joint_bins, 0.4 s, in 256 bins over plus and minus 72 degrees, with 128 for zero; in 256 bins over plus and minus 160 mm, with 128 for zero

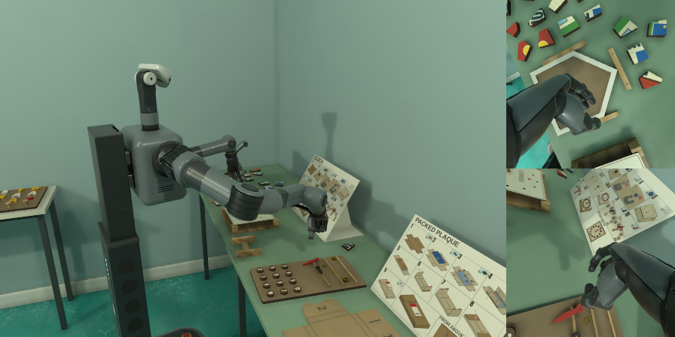R joints 27 77 -43 104 82 -45 -6, 557 -327 95, -11 -1 -99, 82 57 -9, 13, tips 17 25 108, 26 65 109, 6 43 74, -13 40 66. L joints 24 46 -13 87 56 -92 104, 599 356 108, 9 -71 -70, -8 -70 71, 29, tips 17 -24 124, 26 -69 125, 6 -70 125, -15 -70 121. Torso joints 705. Base. Camera -291 -1381 830, 46 83 -32, 87 -49 -2

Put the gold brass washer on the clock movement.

122 122 140 99 167 117 47 35 128 128 128 128 130 128 128 128 129 128 128 129 128 128 128 128 128 128 128 76 128 128 128 128 128 128 128 128 128 128 128 128 128 128 128 128
